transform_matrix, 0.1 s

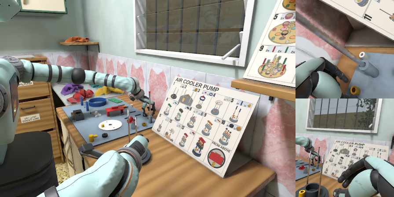R 380 -344 163, 13 74 -66, 90 19 39, 12, tips 13 27 104, 18 52 106, 4 52 105. L 686 111 37, 1 4 -100, -94 34 0, 17, tips 13 -18 105, 13 -60 105, 6 -37 62. Base. Camera 203 -765 464, 45 83 -32, 88 -48 -1
right matrix: -0.418 0.900 0.128 0.380 0.641 0.192 0.743 -0.344 0.644 0.392 -0.657 0.163; gripper: 0.012; thumb: 0.013 0.027 0.104; index: 0.018 0.052 0.106; middle: 0.004 0.052 0.105
left matrix: -0.341 -0.940 0.009 0.686 -0.939 0.341 0.035 0.111 -0.036 0.003 -0.999 0.037; gripper: 0.017; thumb: 0.013 -0.018 0.105; index: 0.013 -0.060 0.105; middle: 0.006 -0.037 0.062
base: 0.000 0.000 0.000

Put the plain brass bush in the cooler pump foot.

right thumb: 0.012 0.027 0.104; index: 0.018 0.051 0.105
left matrix: -0.341 -0.940 0.018 0.686 -0.939 0.342 0.032 0.111 -0.036 -0.006 -0.999 0.025; index: 0.013 -0.060 0.106; middle: 0.005 -0.037 0.062
